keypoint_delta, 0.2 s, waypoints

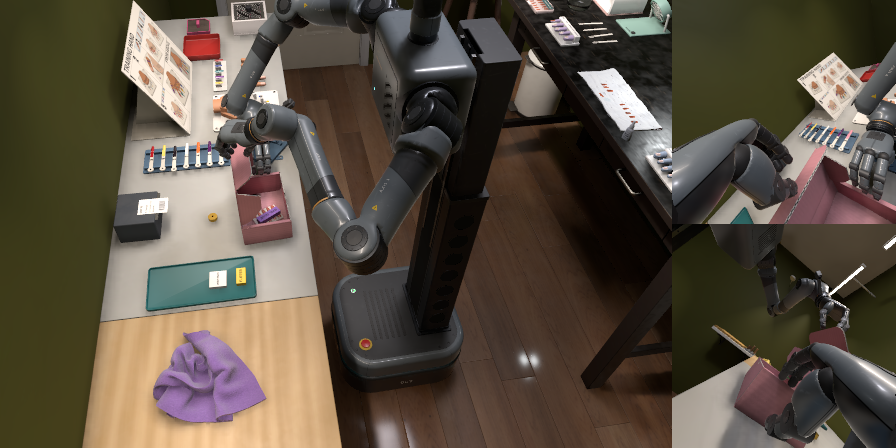R -203 1158 1208, 12 68 -72, 12 -73 -67, 50, tips 17 14 123, 27 80 124, 6 80 124, -16 80 121. L -235 945 1062, -9 96 25, 93 17 -33, 22, tips 16 -28 124, 25 -67 127, 6 -66 126, -14 -64 122. Base. Camera 1218, 1 76 65, 100 -1 0

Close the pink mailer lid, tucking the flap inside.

R500505499502493495498517513t500500501i500500500m500486498r500500500 L474499501546505489472497517t500520499i501481498m500481499r498482499 B500500500
